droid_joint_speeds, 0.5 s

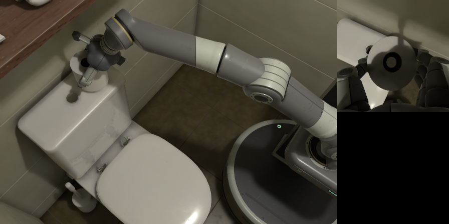R joints 61 46 -16 44 -5 69 66, 382 -782 878, 21 -50 -84, -93 -38 0, 96, tips 0 -63 176, 30 49 178, 0 56 178, -30 54 178. Torso joints 434. Camera 713 -197 1765, -36 -28 -89, -62 79 1

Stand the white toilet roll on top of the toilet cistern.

[0.01, 0.03, 0.01, 0.04, 0.03, -0.08, 0.01, 0.47, 0.000, 0.000, 0.000, 0.000, 0.000, 0.000, 0.000, 0.000, 0.000, 0.000, 0.000, 0.000, 0.000]
